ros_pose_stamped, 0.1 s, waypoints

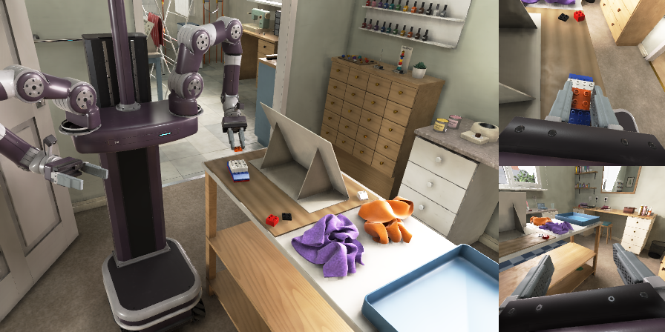R 311 -206 991, 76 65 -7, 65 -73 21, 94. L 174 355 922, 75 -22 -62, -28 -96 0, 31. Base. Camera 1285 -288 1549, -74 47 -49, 51 86 5
right_pose: {position: {x: 0.3112, y: -0.2055, z: 0.9914}, orientation: {x: -0.656, y: -0.323, z: -0.661, w: 0.169}}
right_gripper: {position: 0.0940}
left_pose: {position: {x: 0.1740, y: 0.3553, z: 0.9219}, orientation: {x: 0.892, y: -0.125, z: 0.430, w: 0.060}}
left_gripper: {position: 0.0308}
base: {forward: 0.0000, left: 0.0000, turn_left: 0.000}

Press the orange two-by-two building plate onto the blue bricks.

right_pose: {position: {x: 0.3116, y: -0.2054, z: 0.9913}, orientation: {x: -0.656, y: -0.323, z: -0.661, w: 0.168}}
left_pose: {position: {x: 0.1582, y: 0.3581, z: 0.8902}, orientation: {x: 0.896, y: -0.125, z: 0.423, w: 0.058}}
left_gripper: {position: 0.0000}
base: {forward: 0.0011, left: 0.0001, turn_left: 0.000}
